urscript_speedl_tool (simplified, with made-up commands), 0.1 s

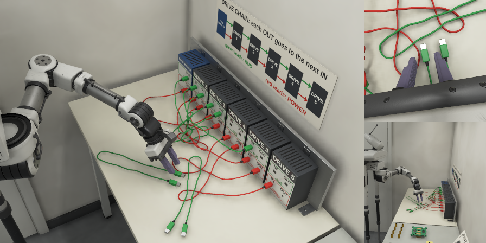R -19 1010 874, 47 86 -20, -39 0 -92, 34. Base. Camera 1053, 1 68 74, 100 -1 0

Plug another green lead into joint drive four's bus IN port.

speedl(in_tool([0.001, -0.002, 0.019, 0.00, 0.00, 0.00]), a=5)
rq_move(193)
set_base([0.000, 0.000, 0.00])
